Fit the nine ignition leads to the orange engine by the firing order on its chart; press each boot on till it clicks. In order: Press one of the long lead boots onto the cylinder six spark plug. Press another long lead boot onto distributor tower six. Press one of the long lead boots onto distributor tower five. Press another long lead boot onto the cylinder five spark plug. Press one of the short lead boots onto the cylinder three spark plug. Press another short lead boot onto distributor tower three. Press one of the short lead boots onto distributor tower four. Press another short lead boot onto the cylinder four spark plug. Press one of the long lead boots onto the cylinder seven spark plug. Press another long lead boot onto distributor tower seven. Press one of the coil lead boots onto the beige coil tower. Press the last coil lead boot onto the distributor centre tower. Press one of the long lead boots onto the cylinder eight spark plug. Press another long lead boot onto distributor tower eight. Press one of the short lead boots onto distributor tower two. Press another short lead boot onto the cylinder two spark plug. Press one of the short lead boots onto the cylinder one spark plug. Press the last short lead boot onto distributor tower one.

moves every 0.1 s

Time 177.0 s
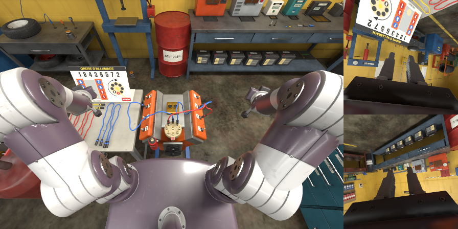C558 R601623360544551574414499551030e551542277 L387622359454550573416500446029e437541277 E500557

R508497497
hold
hold
hold
B500505500
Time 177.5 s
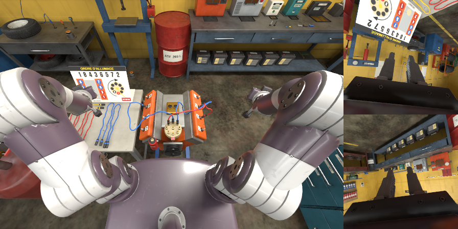C558 R603622359546550574415500553030e552542277 L387622359454550573416500446029e437541277 E500557

B500514500
B500525500
B501535500
B501544499
B501551499
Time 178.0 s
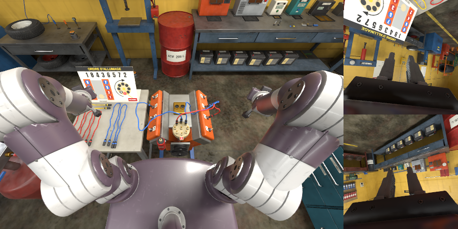C558 R602622359546550574415500553030e550542277 L386622359454550573416500446029e436542278 E500557

B501558500
B501563500
B501567499
B501569499
B501570500
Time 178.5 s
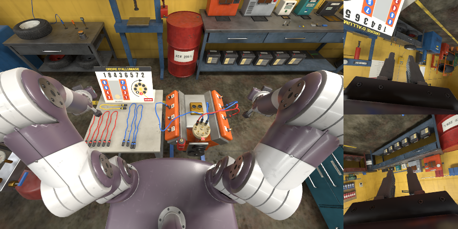C558 R603622359546550574415500553030e555542277 L387622359454550573416500446029e441541277 E500557

B501568500
B501565499
B501561499
B501555500
B500547500
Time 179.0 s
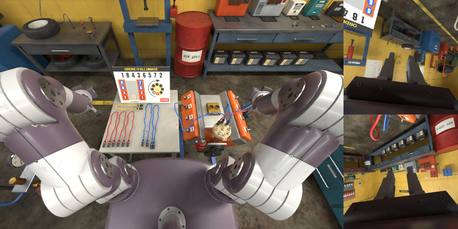C558 R603622359546550573415500553030e556542277 L387623359454550573416500446029e441541277 E500557

B500539500
B500530500
B501520500
hold
hold
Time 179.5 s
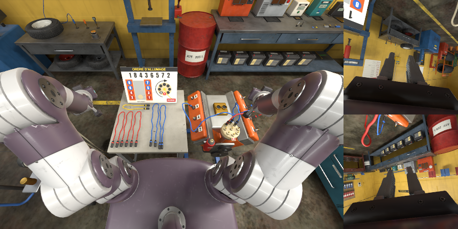C558 R604622359546550573415500553030e554542277 L388623359454550573416500446029e439541277 E500557

hold
hold
hold
hold
hold
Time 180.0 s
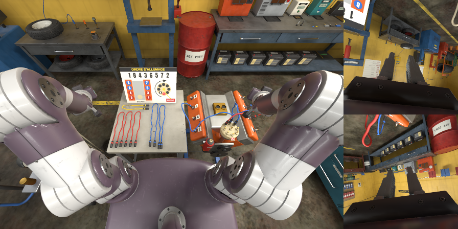C558 R603622359546550574415500553030e552542277 L387622359454550573416500446029e438541277 E500557

hold
hold
L507508497496501498527
Re500501500 L513518495491503496500e498497506
L517526494487505494500
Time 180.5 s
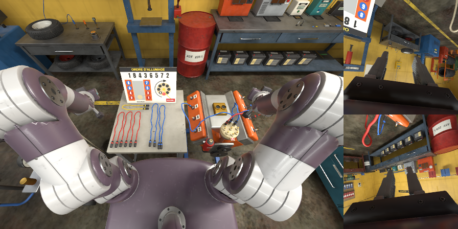C558 R603623359546550573415500553030e552543277 L390628358458558570414499449056e437542278 E500557

L520530493485506493500
L522533492484506493500
L523532492484506493500
L523532491484506493500
L523532491484507493500
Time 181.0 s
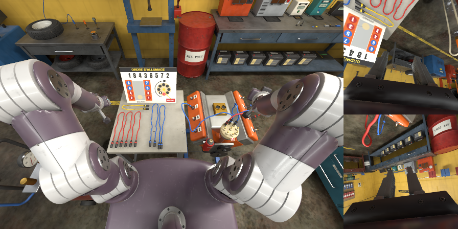C558 R603623359546550573415500553030e552543277 L402645354473580553409497459056e435543285 E500557

L523532491484507493500
L523531491484507494500
L523530491484507494500
L523530491484508494500
L523530491484508495500
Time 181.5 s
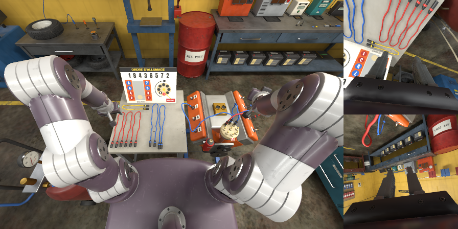C558 R603623359546550573415500553030e552543277 L413662349489595529404497473056e433548296 E500557

L523530491484508495500
L522529490484507495500
L521529489484507496500
L519529489484507497500
L517530489483507498500
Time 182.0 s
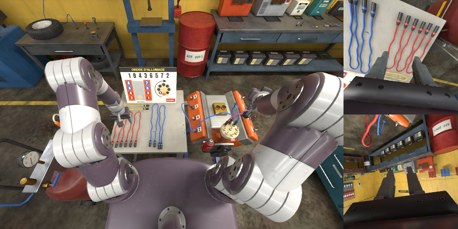C558 R603623359546550573415500553030e552543277 L424678344497600500401497487056e434558310 E500557

L515531489483507498500
L512533488483506498500
L509534488483505498500
L506534488483504498500
L503537488484504498500
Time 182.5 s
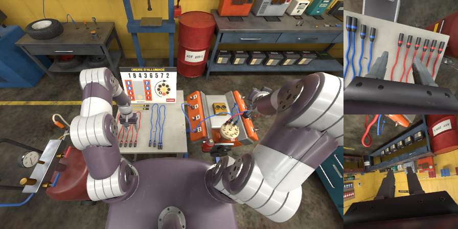C558 R603623359546550573415500553030e552543276 L429695339499596471400498497056e435577326 E500557

L501539488485503498500
L500535491491501499500
L500527494497500499500
L500515496
hold
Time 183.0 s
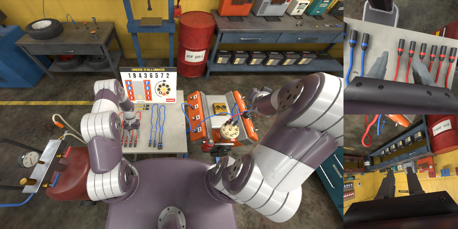C558 R603623359546550573415500553030e552543276 L430711335501590457400501499056e434595333 E500557

hold
hold
hold
hold
hold
L499499499
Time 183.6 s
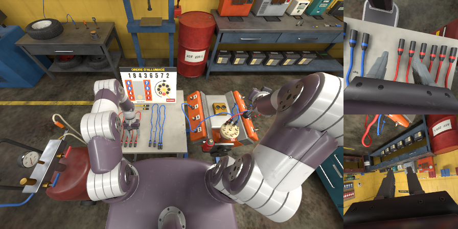C558 R603623359546550573415500553030e552543276 L430711335501590457400501499056e434595333 E500557

hold
hold
hold
Re497506495 L500510491500501501469
L501520484
L501522483
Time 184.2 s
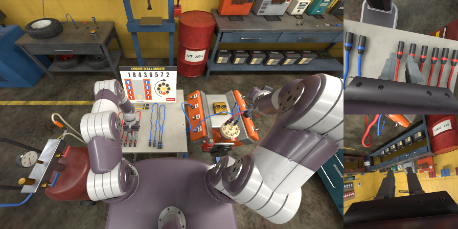C558 R603621359546550573415500553030e551543275 L429712332500590457400500500026e434596332 E500557

L501519486
L500518489
L500514492
L500508495
hold
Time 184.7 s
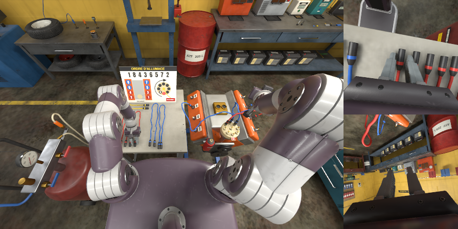C558 R603621359546550573415500553030e551542275 L430721327500590457400500500025e434603333 E500557

hold
hold
L500499500500500500475
hold
hold
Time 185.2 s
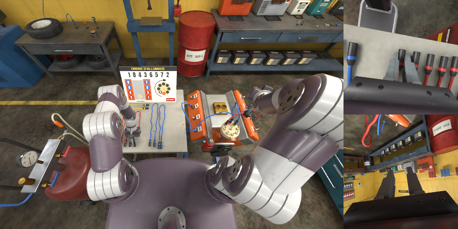C558 R603621359546550573415500553030e551542275 L430721327500590457400500500014e434603333 E500557

hold
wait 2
R493500499500498500520 L499486500
R485501500500497500500 L499472502
R478502501500495500500 L500462504501500500500
R473503501499493500500 L500459507503501500500
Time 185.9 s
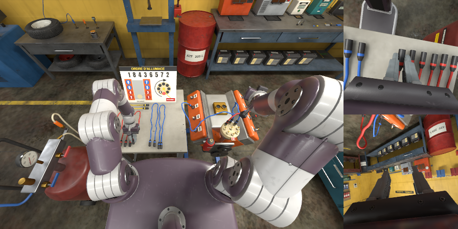C558 R596622359542550576412500548050e549542274 L430710328499591459400499500014e434593331 E500557

R470503502499492501500 L499456513509504499500
R467503502500492501500 L499455519514506499500
R466504502500492501500 L499455522517507499500
R466504502500491500500 L499455522517508500500
R466503502499490500500 L499455522517508500500
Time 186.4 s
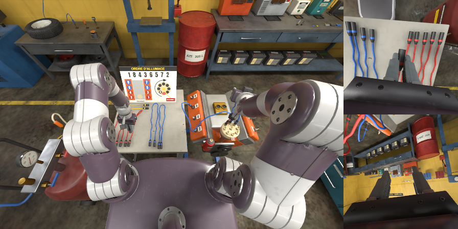C558 R579624361530551580406500535050e546542272 L429686339497599485401498513014e436569320 E500557

R466504502499490501500 L499455522517508500500
R466504502500490501500 L499454521517508500500
R466504502500490501500 L499454520517508501500
R465503502499490501500 L499454519518507502500
R465503502499490500500 L499453518518508502500
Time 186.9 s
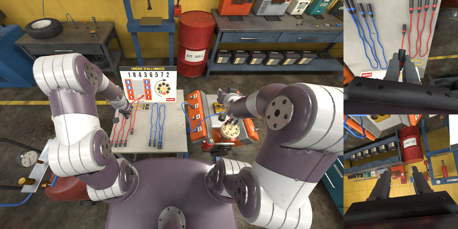C558 R563626363517553583402500520050e544542272 L429665350495599515403491524014e439550302 E500557

R466504502500490500500 L498451517517508503500
R466504502500490501500 L498451516517507505500
R465504502499490501500 L498451515517507506500
R465503502499490500500 L499450514517507506500
R466503502500490500500 L498449513517507506500
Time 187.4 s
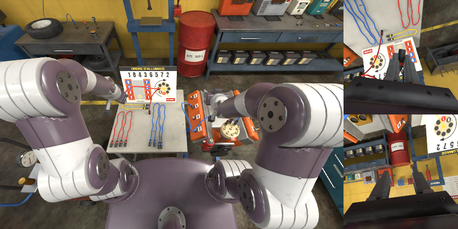C558 R543629364502554584400501502050e542542273 L428636359490587548410472532014e443540283 E500557

R466503501500490501500 L498449512517506507500
R466504501499490501500 L498449512517506508500e506489470
R467504501499490500500 L499449511517505508500
R469503502500491500500 L499448511517505508500
R473503501500492500500 L499448511517505508500
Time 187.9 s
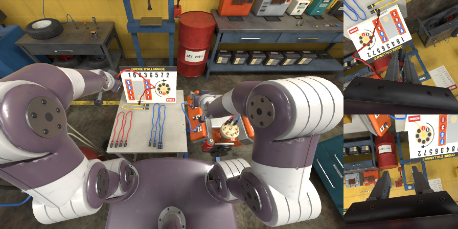C558 R526632365488554583401501486050e539544277 L426610366485566574419449529014e446536266 E500557

R479502500500494501500 L499447511517505509500
R485502500500495501500 L499447510517504509500
R492500500 L499447510517504509500
L499450509516503509500
L500458507513503508500
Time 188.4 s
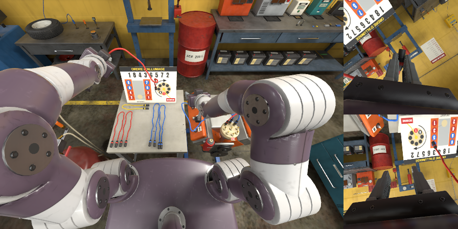C558 R521632366483554582402500480050e538544279 L425583371482539590431430517014e448535256 E500557

L500469505510502506500
L500482503506501503500
hold
hold
hold
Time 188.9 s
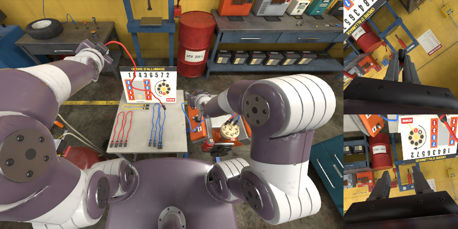C558 R521632366483554582402500480050e538544279 L425577373482532593434426513014e449535255 E500557

R500500499
hold
L501500499
hold
hold
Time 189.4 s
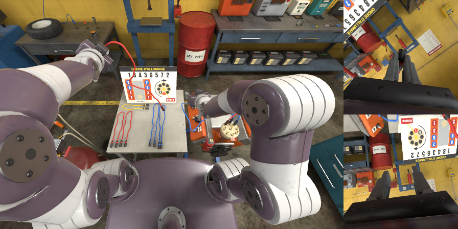C558 R521632366483554582402500480050e538544279 L425577373482532593434426513014e449535255 E500557

hold
hold
hold
hold
hold
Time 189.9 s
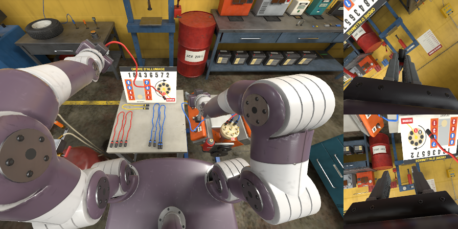C558 R521632366483554582402500480050e538544279 L425577373482532593434426513014e448535255 E500557

hold
hold
hold
hold
hold
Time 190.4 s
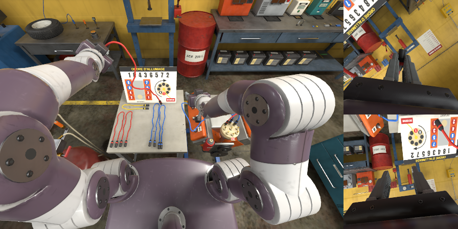C558 R521632366483554582402500480050e538544279 L425577373482532593434426513014e449535255 E500557

hold
hold
hold
hold
hold
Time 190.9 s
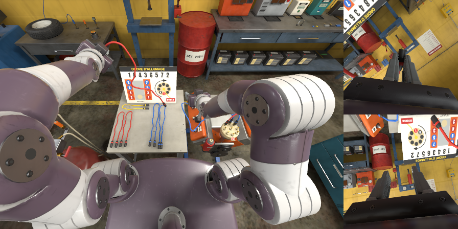C558 R521632366483554582402500480050e538544279 L425577373482532593434426513014e448535255 E500557

hold
hold
hold
hold
hold
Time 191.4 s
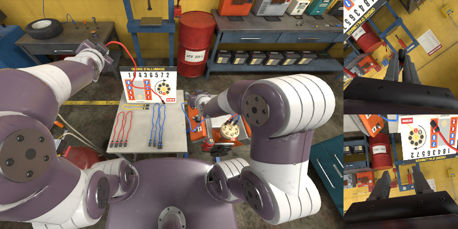C558 R521632366483554582402500480050e538544279 L425577373482532593434426513014e448535255 E500557

hold
hold
hold
hold
hold
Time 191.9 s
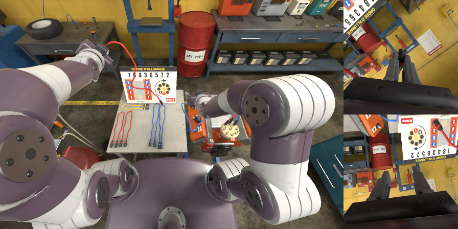C558 R521632366483554582402500480050e538544279 L425577373482532593434426513014e449535255 E500557

hold
hold
hold
hold
hold
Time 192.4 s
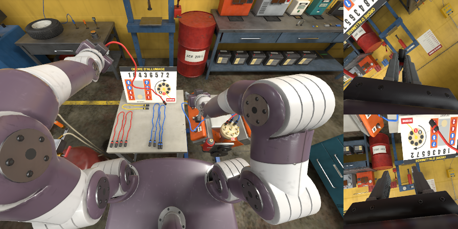C558 R521632366483554582402500480050e538544279 L425577373482532593434426513014e448535255 E500557

hold
hold
hold
hold
hold
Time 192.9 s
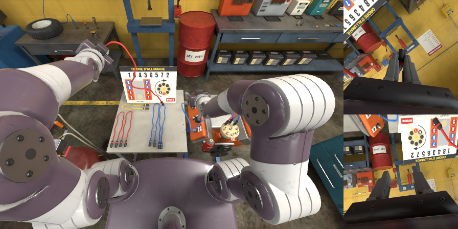C558 R521632366483554582402500480050e538544279 L425577373482532593434426513014e448535255 E500557

hold
hold
hold
hold
hold
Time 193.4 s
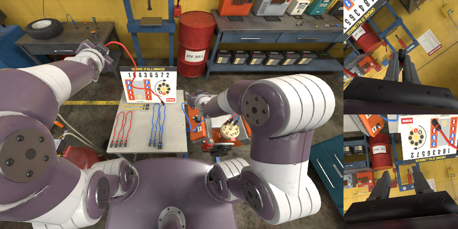C558 R521632366483554582402500480050e538544279 L425577373482532593434426513014e448535255 E500557

hold
hold
R498501500499500499500
R488508501499498497500e493502512
R476517503498495495500e486503525 Le500499501
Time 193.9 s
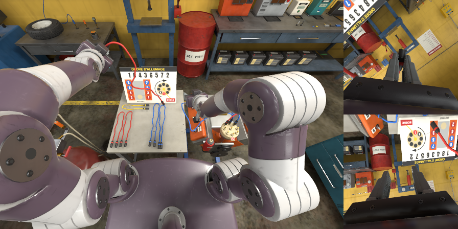C558 R517635366483556581402502478050e537545281 L425577373482532593434426513014e448535255 E500557

R465527504498492492500e479510531
R458532505497491490500e473517530
R455533505498491490500e468521528
R455533505498491490500e467522526
R456533504498491489500e465525523
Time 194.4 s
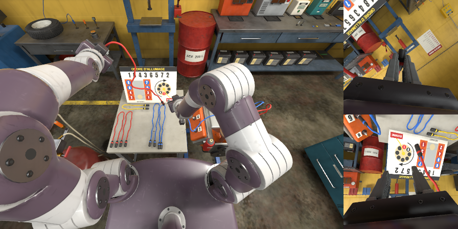C558 R497650369482562577408517465050e522553297 L425577373482532593434426513014e449535255 E500557

R458532504498492489500e466524520
R465526503498493491500e471521515
R474519502499495494500e479516510
R486510500500497497500e489509505
Re497503501
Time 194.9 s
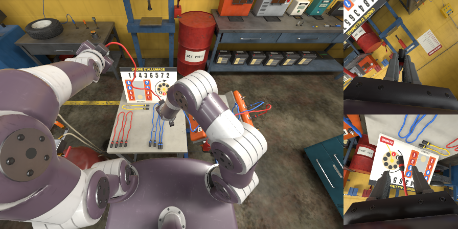C558 R481663371485566573415529456050e509563303 L425578373482532593434426513014e449535255 E500557

hold
R501498499
hold
hold
hold
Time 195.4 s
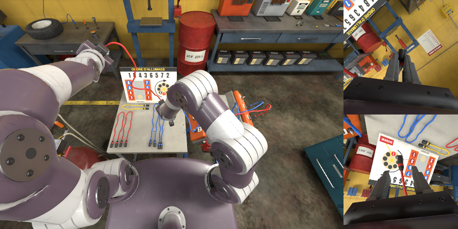C558 R481663371484566573415529456050e509563304 L425578373482532593434426513014e449535255 E500557

hold
R499508507501500501500
R498517516502499502500
R497520520503499502500
R497518519502499502500
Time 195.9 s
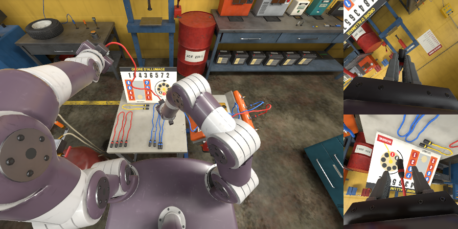C558 R479670378482564575415528456050e508570309 L425578373482532593434426513014e449535255 E500557

R497515516
R498511512
R499505506
hold
hold
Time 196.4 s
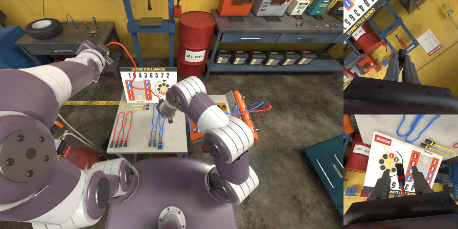C558 R478674383481563575415528455050e507576313 L425578373482532593434426513014e449535255 E500557

R501499499500500500460
R501499499500500500460
R501499499500500500462
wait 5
R501499498
hold
hold
hold
hold
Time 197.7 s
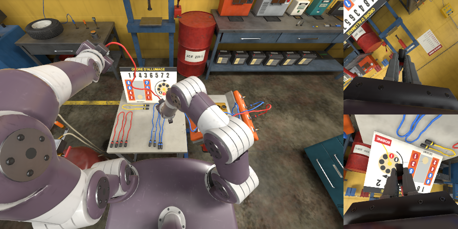C558 R479674382481564575415528455015e507576313 L425578373482532593434426513014e449535255 E500557

R509491495497501501500 L507507497498499495500
R519483492494501502500 L512516496496499491500
R528475489490502503500 L518522495494499487500
R533471487488503504500 L522526495492499485500
R536468486487503504500 L523529495491498484500
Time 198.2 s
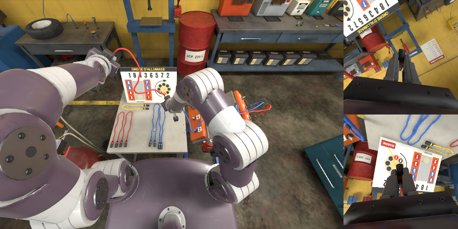C558 R489665378480572567413518454015e517564308 L431587371487543589422440517014e448535256 E500557

R536468487486504504500 L523530494491498484500
R537468487486507503500 L523530494490498484500
R536469487488508501500 L522530494490497485500
R531473489490508500500 L519525495491497488500
R526479491492507499500 L516519495493498491500
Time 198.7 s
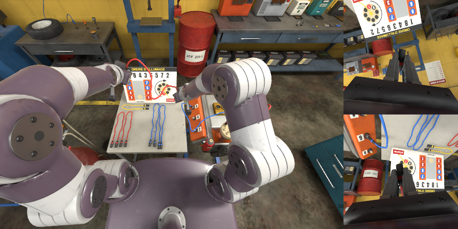C558 R506649372483584552408505462015e530550298 L442603369496560580408466521014e447535262 E500557

R523483492493507498500 L514517496494498492500
R524481492493508498500 L514519496493497492500
R530474490491510499500 L518524495491495490500
R535470487490511499500 L522529493489494488500
R537469486489512499500 L524531493488493489500
